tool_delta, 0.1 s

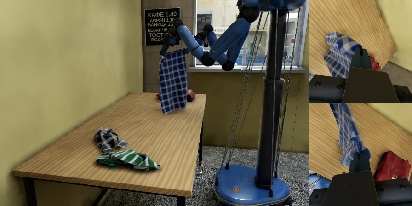R 252 89 1978, -70 71 -1, -37 -35 86, 2. L 59 87 1853, -47 84 27, -39 -47 79, 3. Base. Camera 1359, 0 25 97, 100 2 0

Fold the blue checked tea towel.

R500499499500500500498 L501499500500500500497 B506458507
